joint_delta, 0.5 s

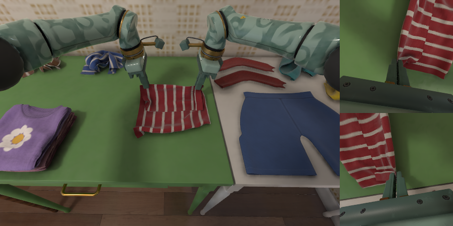R joints 107 17 -101 58 -102 92 -79, 647 -104 870, 0 17 -99, 100 1 0, 4. L joints 108 14 -104 55 -98 90 -78, 651 89 870, 0 -18 -98, -100 0 0, 2. Torso joints 219. Base. Head 0 50. Camera 197 0 1247, 64 0 -77, 0 -100 0

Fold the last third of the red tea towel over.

R601591523699501547599496 L607594525719494535616498 B500500500
